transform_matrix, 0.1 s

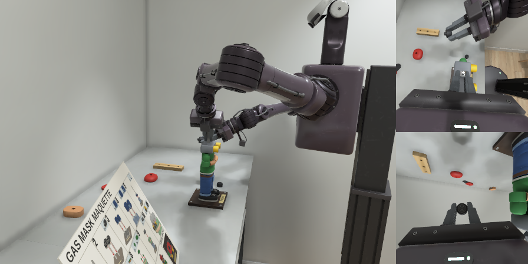R 522 -23 193, 77 44 -46, -55 82 -15, 25. L 435 116 247, 15 -55 -82, -97 -26 0, 9. Base. Camera -50 1183 536, 43 -87 -22, -89 -45 3
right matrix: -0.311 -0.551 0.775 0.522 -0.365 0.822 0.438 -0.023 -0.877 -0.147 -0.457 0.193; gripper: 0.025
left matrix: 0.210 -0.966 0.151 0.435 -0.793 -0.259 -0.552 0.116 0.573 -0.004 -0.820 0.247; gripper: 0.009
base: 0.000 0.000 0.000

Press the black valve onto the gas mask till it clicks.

right matrix: -0.398 -0.510 0.762 0.496 -0.093 0.849 0.520 -0.012 -0.913 0.137 -0.386 0.197; gripper: 0.000
left matrix: 0.210 -0.966 0.150 0.435 -0.792 -0.258 -0.553 0.116 0.573 -0.003 -0.819 0.248; gripper: 0.000
